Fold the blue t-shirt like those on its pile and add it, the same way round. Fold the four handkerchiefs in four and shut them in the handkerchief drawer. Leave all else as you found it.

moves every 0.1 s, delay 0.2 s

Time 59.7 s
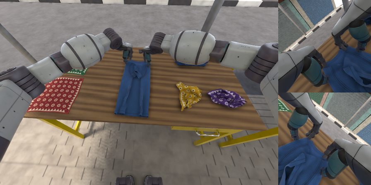C556 R520637417500600500481500598036t521530653i530586654m506586654e615560322 L482637422500600500465500406036t521470653i530414654m506414654e393579314 E500556

hold
hold
R501505501 L502505500
R502509501 L504509500
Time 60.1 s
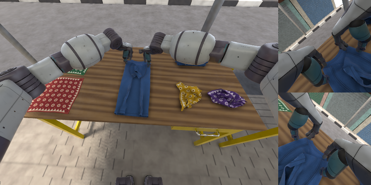C556 R520637417500600500481500598036t521530653i530586654m506586654e615560322 L482637423500600500465500406036t521470653i530414654m506414654e393579315 E500556

R503512501 L506512499500501500500
R503511501 L506510500
R502507501 L504506500
L501502500
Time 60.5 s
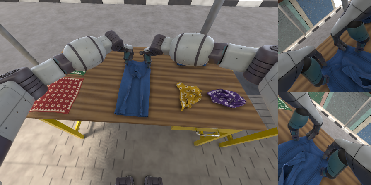C556 R521641417500600500481500598036t521530653i530586654m506586654e615561322 L484641422500600500464500407036t521470653i530414654m506414654e394580315 E500556

hold
R500500499
hold
hold
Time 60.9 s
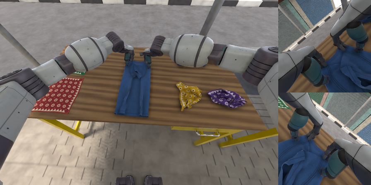C556 R521642417500600500481500598036t521530653i530586654m506586654e615562322 L485642422500600500464500407036t521470653i530414654m506414654e395581315 E500556

hold
L500499500
hold
hold
hold
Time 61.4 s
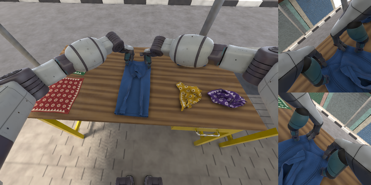C556 R521642417500600500481500598036t521530653i530586654m506586654e615563322 L485642422500600500464500407036t521470653i530414654m506414654e395581315 E500556

hold
R500501500 L500502500
R500502500 L500503500
R500503500 L500504500
R500504500 L500504500
R501504500 L500504500
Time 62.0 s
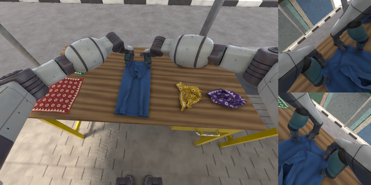C556 R521642417500600500481500598036t521530653i530586654m506586654e615563322 L485642422500600500464500407036t521470653i530414654m506414654e395581315 E500556

R501504500 L500504500
R500504500 L500504500
Rt500499500 L500505500
L500504500
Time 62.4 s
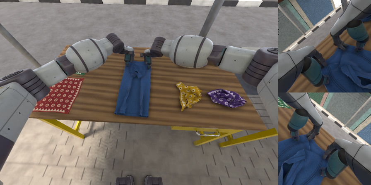C556 R521643418500600500481500598036t521530653i530586654m506586654e615563322 L484644423500600500464500407036t521470653i530414654m506414654e395582315 E500556

R501504500 L500504500
hold
Lt501500500
L500502501
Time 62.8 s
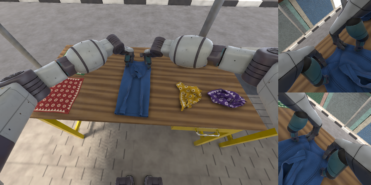C556 R521643418500600500481500598036t521530653i530586654m506586654e614563322 L485645422500600500464500407036t521470653i530414654m506414654e395583314 E500556

hold
Rt500501500i500499500m500499500 Lt501498500i500501500m500501500
R501504498t500502500 L500503499t501497500
R501504496t501510498i499494499m500497499 L499503497t501489498i500506499m500503499
R501504496t502518495i499488497m500494498 L498503496t502481495i500512497m500506498
R501504496t503525493i499484496m500491498 L498503497t503474492i499517495m500509497
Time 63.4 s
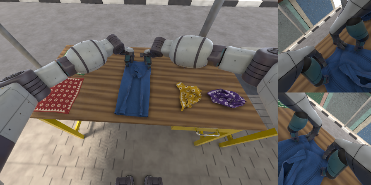C556 R521643417500600500481500598033t521532653i530585654m506585654e615563322 L485645422500600500464500407033t521468653i530415654m506415654e395583314 E500556

R501503497i500487496 L499503498m500508498
R501502496t501513497i500492498m500494499 L499502497i500508498m500506499
R501503495t500509497i500493498m500495499 L498502496t501491498i500507499m500504500
R501503495t500509497i500492498m500495499 L498502496t501490497i500508498m500504500
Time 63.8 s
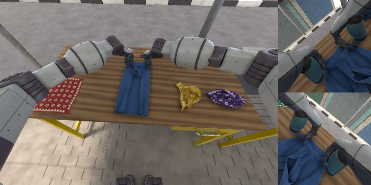C556 R522644415500600500481500598003t524551648i529572651m506578652e616564321 L484646420500600500464500407003t523449648i529428651m506423652e394584313 E500556

R501503496500499500500t500510496i500490497m501494499 L498503496t501489496i500510497m500505499
R501504496t500511496i500489497 L498504496t501488496i500512497m500506499
R501504496i500489497m500495499 L498504496
R501504496t500512496i500488496 L498504496t501487496
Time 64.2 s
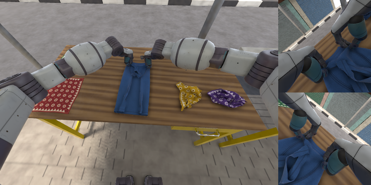C556 R522644414500600501480499598000t524552648i530572652m506573652e617564320 L483646419500600501464501407001t523448649i530427652m506426652e393584312 E500556

R502504496t500513496m500495499 L498504496t501485495i499513496m501506499
R502504496i500487496 L498505497i499514495
R501504497t501513495m500495499 L498505498t501485494m500506498
Rt501514495i499486496m500495499 Lt501484494i500515495m500506498
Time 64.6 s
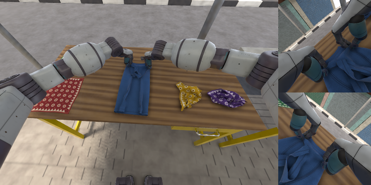C556 R522644412500600501480499598000t524553649i530572653m506572652e618565320 L483646418501600501464501407000t523448650i530427654m506428653e392584312 E500556

Ri499485495m500494499 L498505499499499501500
Rt501515494
Rt501516493i499484494m500494498 L499505500t501483493i499516494m500506498
Rt501517493
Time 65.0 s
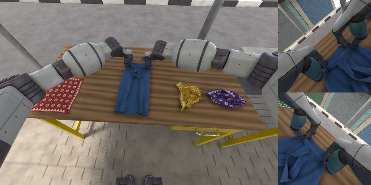C556 R522644412500600501480499598000t524553650i530572654m506570653e618565319 L483646417500600500464501407000t523448650i530428654m506429653e391584311 E500556

hold
Li500517494m501506498
R502504499499501500500 L498504499
R501498494 L498498494t502482493
R501492489499501500500 L498492488
R500485486499501500500 L497485485m500506497
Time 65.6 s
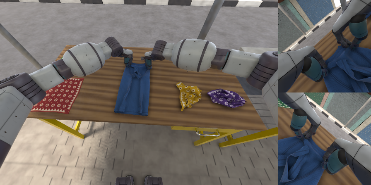C556 R522644411500600501481499598000t523553650i529572654m505570653e619565319 L483646417500600500464500407000t523448651i529428654m506430653e391584311 E500556

R498481484m501495498 L498481483500501500500i500517493m500506497
R498480483 L498479482t501481492
R499481482e508488498 L499480481
R499480482 L498479481
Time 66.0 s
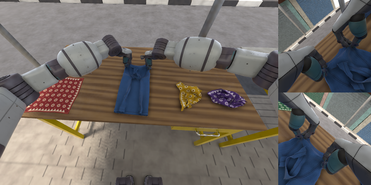C556 R522637405499600500481500598000t523553650i529572654m506568652e622563317 L482639410500600501464500407000t523448651i530428654m506431653e387583309 E500556

R498478482 L498479480e487489495
R498478481 L498477480
R498477480 L498476479
R498478479 L498477477
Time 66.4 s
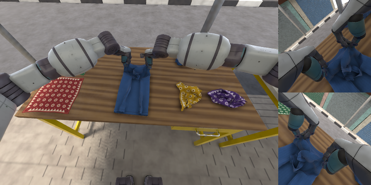C556 R521629397499600500482500598000t523552650i529572654m506568653e626558316 L481630402500600501464500407000t523448651i530428654m506431653e381580306 E500556

R498476479 L497476477
R498476478 L498476477
R498478477e506487498 L497478477
R498479477 L498479476e488488495
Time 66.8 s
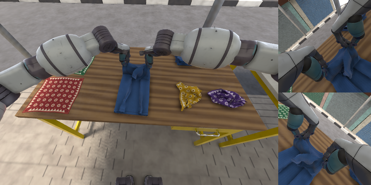C556 R520619388499600500481500598000t523552650i529572654m506568653e630555314 L480620393500600501464501407000t523448651i530428654m506431653e376576303 E500556

R498480477 L497480476
R497485476 L498483476
R498490476 L497490474
R498497477 L498497475
